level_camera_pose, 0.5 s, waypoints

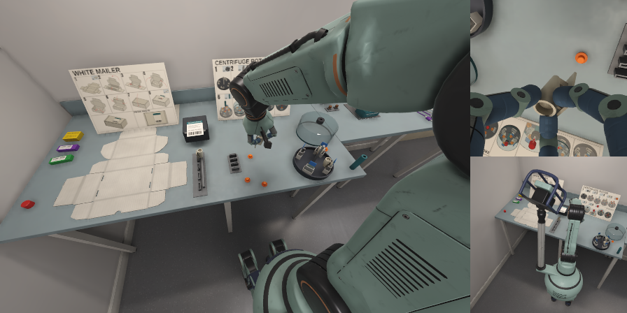R 95 421 405, 24 93 27, -94 16 29, 16, tips 0 -16 145, 11 6 145, -16 9 146. Base. Head -17 53. Camera 1477, 0 80 60, 100 0 0
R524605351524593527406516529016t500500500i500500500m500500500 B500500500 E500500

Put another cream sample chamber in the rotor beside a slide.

R572607356531594517420516557001t500512494i488494494m516487490
